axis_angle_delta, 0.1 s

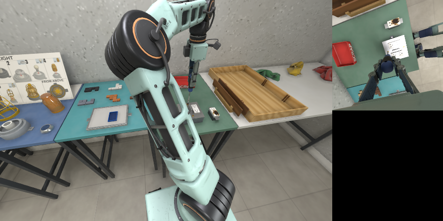R 483 -152 221, 2 -4 -100, -99 13 -2, 31. Base. Camera -2 114 550, 68 -18 -71, -26 -97 0

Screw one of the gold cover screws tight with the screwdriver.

position: 0.2 0.0 -0.2; rotation: -0.01 0.00 -1.00 30.4; gripper: 0.1
